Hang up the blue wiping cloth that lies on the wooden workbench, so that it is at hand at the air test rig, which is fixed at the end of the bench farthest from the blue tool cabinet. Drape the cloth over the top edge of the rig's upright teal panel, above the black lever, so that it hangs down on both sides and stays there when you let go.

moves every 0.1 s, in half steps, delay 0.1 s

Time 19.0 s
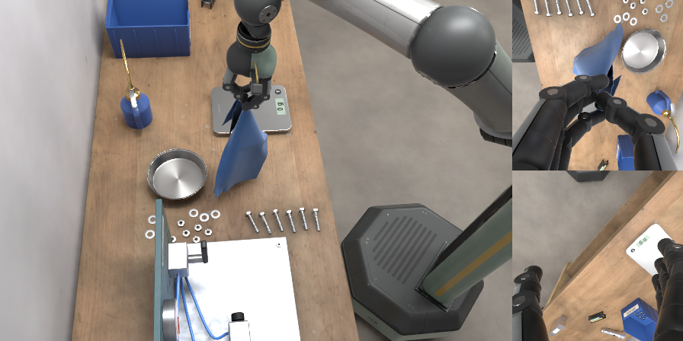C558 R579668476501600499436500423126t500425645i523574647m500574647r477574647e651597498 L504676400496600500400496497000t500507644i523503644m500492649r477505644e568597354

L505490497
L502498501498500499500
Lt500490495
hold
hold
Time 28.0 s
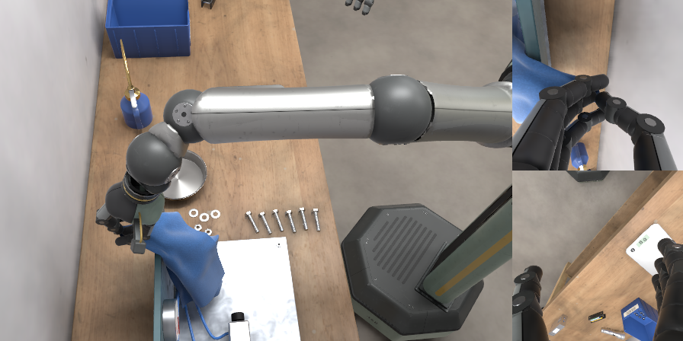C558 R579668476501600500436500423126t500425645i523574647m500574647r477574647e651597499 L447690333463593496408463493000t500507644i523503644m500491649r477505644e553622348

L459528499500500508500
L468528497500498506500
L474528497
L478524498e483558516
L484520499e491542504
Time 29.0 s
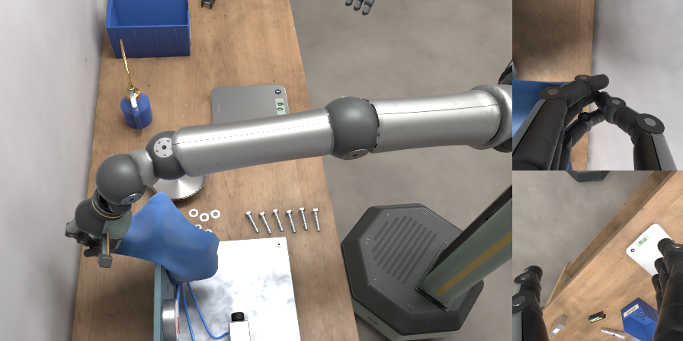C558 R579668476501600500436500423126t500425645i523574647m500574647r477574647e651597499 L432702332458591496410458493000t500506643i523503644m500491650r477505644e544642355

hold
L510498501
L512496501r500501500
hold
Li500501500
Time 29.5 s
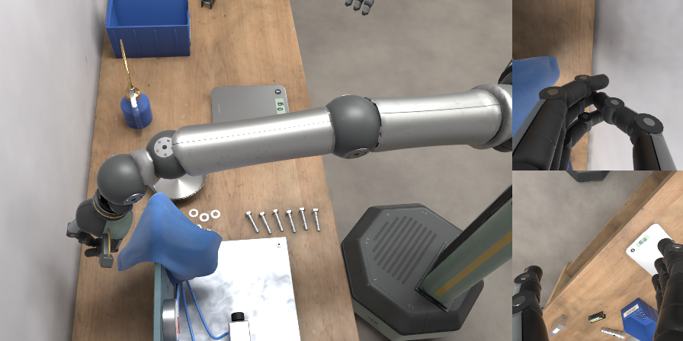C558 R579668476501600499436500423126t500425645i523574647m500574647r477574647e651597499 L432702332458591496410458493000t500504642i523503644m500493649r477505644e545641355

hold
Lt500496499i500498501m500508495r500495501
hold
hold
Lt500499500i500498501m500508496r500496501
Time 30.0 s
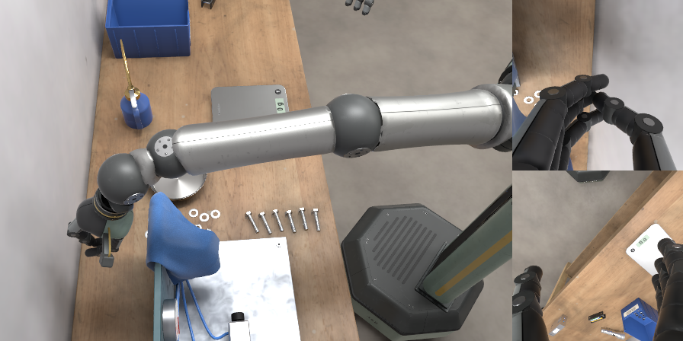C558 R579668476501600499436500423126t500425645i523574647m500574647r477574647e651597499 L432702332458591496410458493000t500503642i523502644m500492649r477503644e545641355

Lt500504501i500496501m500505497r500496501
hold
hold
Lm500505498
hold
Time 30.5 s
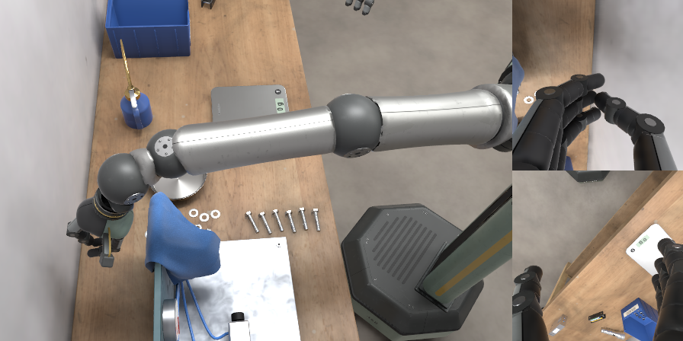C558 R579668476501600499436500423126t500425645i523574647m500574647r477574647e651597499 L432702332458591496410458493000t500506643i523498645m500492648r477498646e545641355

hold
hold
hold
hold
hold
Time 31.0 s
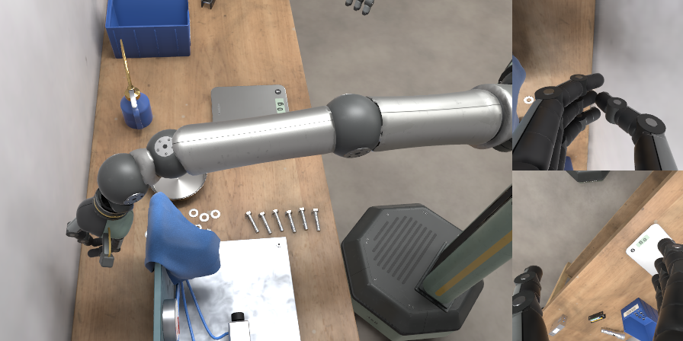C558 R579668476501600499436500423126t500425645i523574647m500574647r477574647e651597499 L432702332458591496410458493000t500507643i523497646m500493648r477498646e545641355

hold
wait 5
L508484500t500502501i500498501m500502499r500498501
L510470501t500510502i500490502m500493500r500489502e502486499
L514454502t500520502i500481501m500488499r500481501
L516440502t500522501i500478500m500479499r500477500
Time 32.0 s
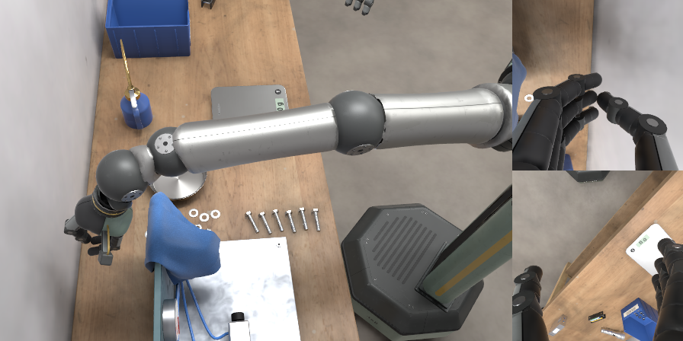C558 R579668476501600499436500423126t500425645i523574647m500574647r477574647e651597499 L432698332458591496410458493002t500511644i523493647m500490648r477493647e545638355

L520424504i500482499
L528416504i500489500r500489500
L543414504t500504500i500495500m500496500
L557418506
L571428506
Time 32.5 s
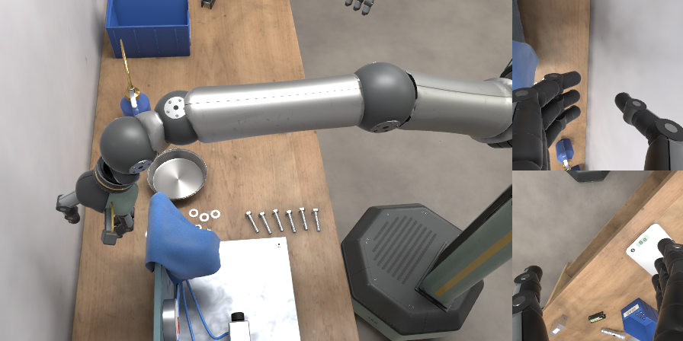C558 R579668476501600499436500423126t500425645i523574647m500574647r477574647e651597499 L439678333457590497410457493040t500530645i523472646m500472647r477473647e551622354

L583440507e562418472
L591456508
L593466508
L595472509
L593474510e568468451
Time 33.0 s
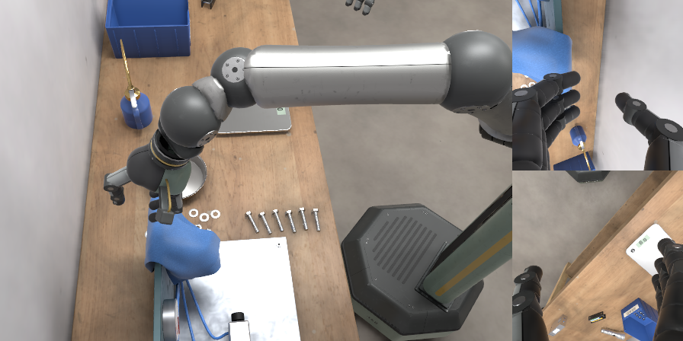C558 R579668476501600499436500423126t500425645i523574647m500574647r477574647e651597499 L461665335457590496410457493040t500530645i523472646m500472647r477472647e571599344

L589476509e558488442
L581478509e550500443
L569480507e538504455
L553484505e524508467
L530490504e509506484
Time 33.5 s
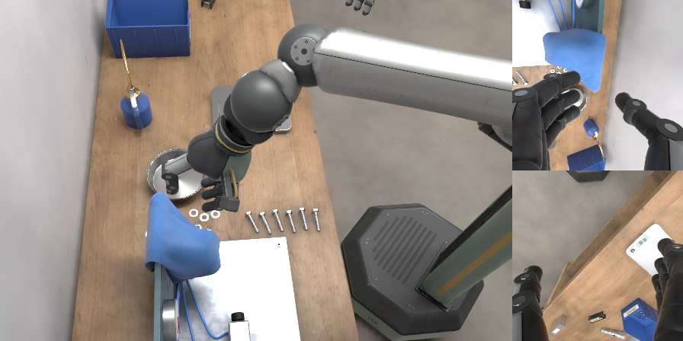C558 R579668476501600499436500423126t500425645i523574647m500574647r477574647e651597498 L482660336457590496410457492040t500530645i523472646m500472647r477472647e589595329

hold
hold
hold
hold
hold
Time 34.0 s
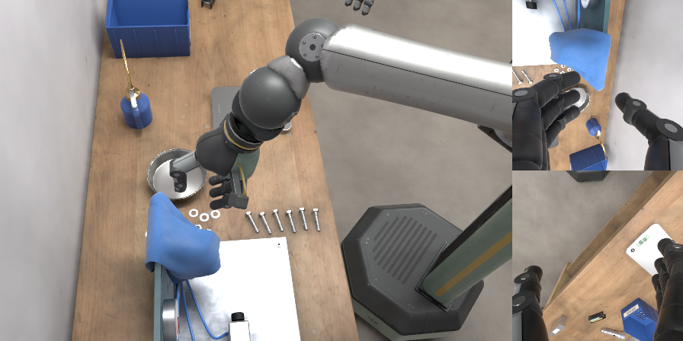C558 R579668476501600499436500423126t500425645i523574647m500574647r477574647e651597499 L484659337458591496410458492040t500530645i523472646m500472647r477472647e590595327

hold
L502496501
hold
L502496501
hold
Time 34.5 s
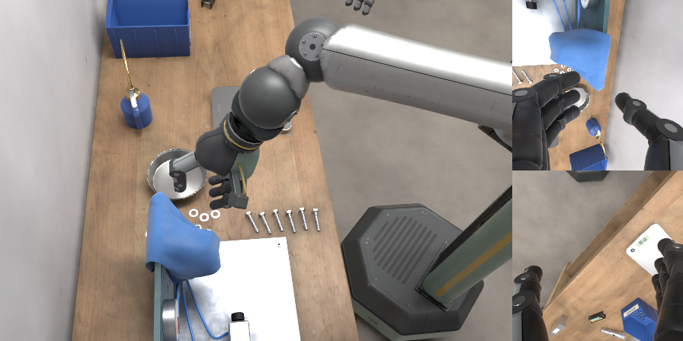C558 R579668476501600499436500423126t500425645i523574647m500574647r477574647e651597499 L484659337458591496410458492040t500530645i523472646m500472647r477472647e590595327

hold
L509514498499500496500t500503500i500496500m500496500r500496500e485514496
L511532499500500492500t500507500i500493500m500493500r500493500e474524490
L511544499501500490500t500510500i500490500m500490500r500490500e473524492
L511546497501500488500t500512500i500489500m500489500r500489500
L513546498501500488500t500513500i500488500m500488500r500488500
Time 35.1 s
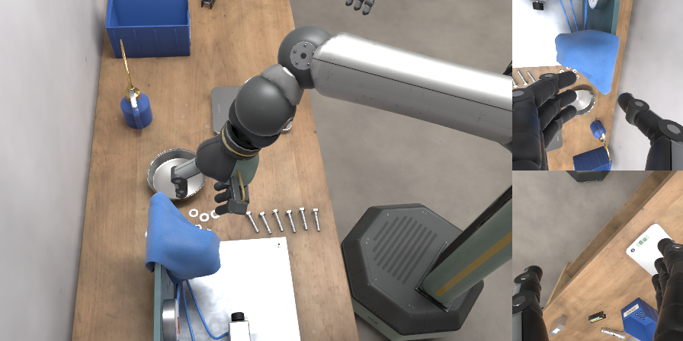C558 R579668476501600499436500423126t500425645i523574647m500574647r477574647e651597499 L485665337463593496408463492050t500534645i523467647m500466647r477466647e587599325

L515546498501500490500t500513500i500488500m500488500r500488500
L515548498501500490500t500513500i500488500m500488500r500488500
L516552496501500490500t500513500i500488500m500488500r500488500
L513554498501500488500t500513500i500488500m500488500r500488500
L513552498501500488500t500510500i500490500m500490500r500490500
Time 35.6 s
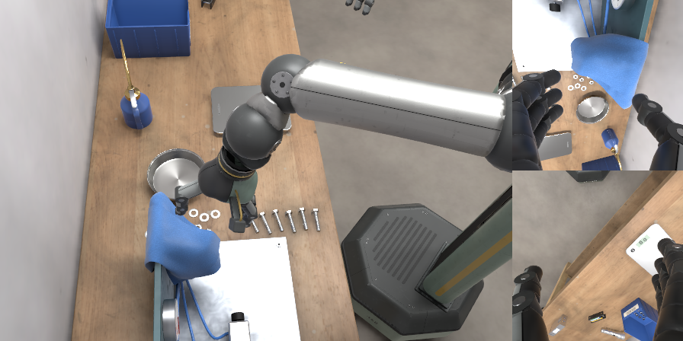C558 R579668476501600499436500423126t500425645i523574647m500574647r477574647e651597499 L488679336473596497404472492085t500552645i523449647m500449647r477449647e583603324

L511552497501500490500t500507500
L511550497501500490500
L509546496501500490500
L505544497501500490500
L502542499
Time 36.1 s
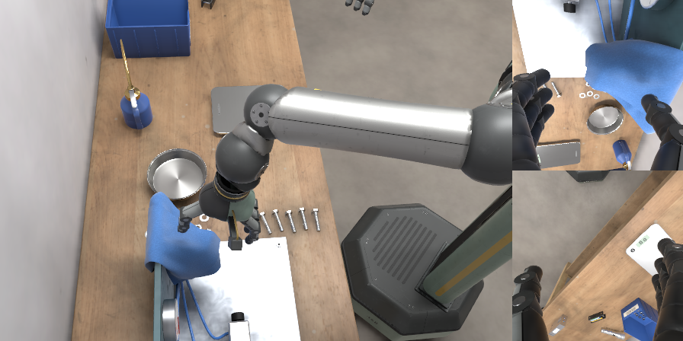C558 R579668476501600500436500423126t500425645i523574647m500574647r477574647e651597499 L490693335483599499402483492104t500561645i523440647m500440647r477440647e577608324

L504542499
L505538497500500500500
L505536497
L504534499
L502532499
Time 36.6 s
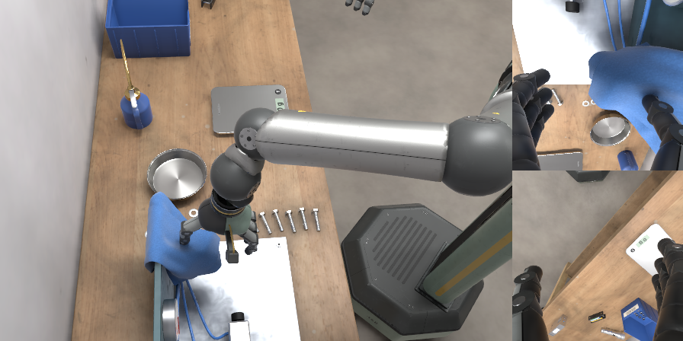C558 R579668476501600500436500423126t500425645i523574647m500574647r477574647e651597499 L490705334486599499401486492105t500562645i523440647m500440647r477440647e573614323

L501530496
L497526495
L496524493
L496520493
L494518492
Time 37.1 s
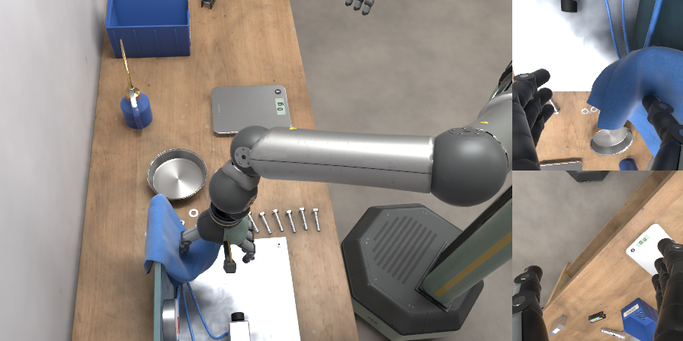C558 R579668476501600499436500423126t500425645i523574647m500574647r477574647e651597499 L489714333486599499401486492105t500562645i523440647m500440647r477440647e571618322

L494516492
L493512494
L493508494
L499504496
hold
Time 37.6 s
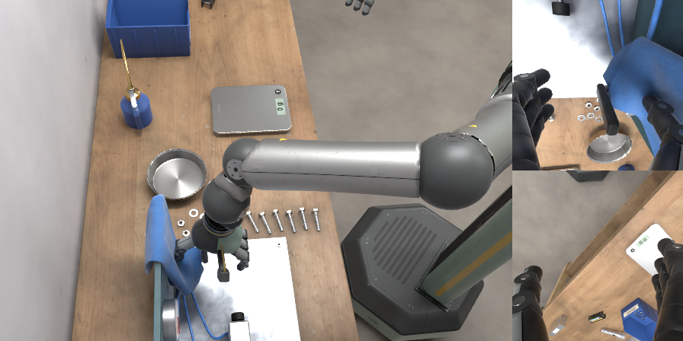C558 R579668476501600500436500423126t500425645i523574647m500574647r477574647e651597499 L486718331486599499401486492105t500562645i523440647m500440647r477440647e568621323

hold
hold
hold
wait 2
L510488501
L517478499
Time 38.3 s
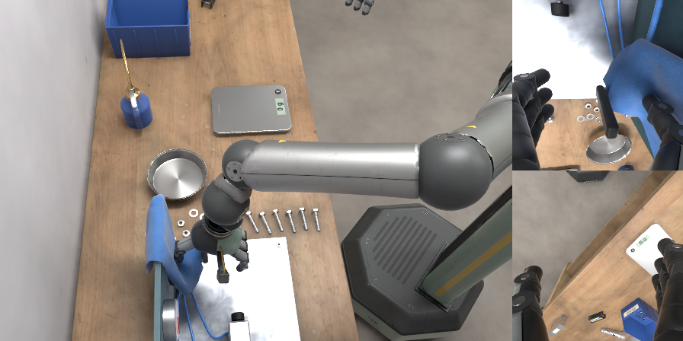C558 R579668476501600499436500423126t500425645i523574647m500574647r477574647e651597499 L486719331486599499401486492105t500562645i523440647m500440647r477440647e568621323

L523464498
L524452496
L519438499
L515428500
L510418501
